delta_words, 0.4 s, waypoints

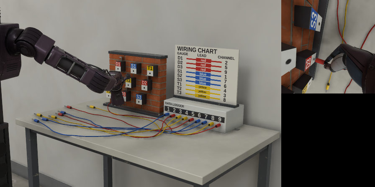R -117 498 2076, -21 35 91, 32 90 -28, 0, tips 8 31 104, 14 43 105, 5 38 53, -8 34 48, -18 34 44. Base. Camera 561, 0 22 98, 100 0 0

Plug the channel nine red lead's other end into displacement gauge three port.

R right 12 up 2 away 14 tipaway 0 open 1t506520492i504478489m500500500r500500500l500500500
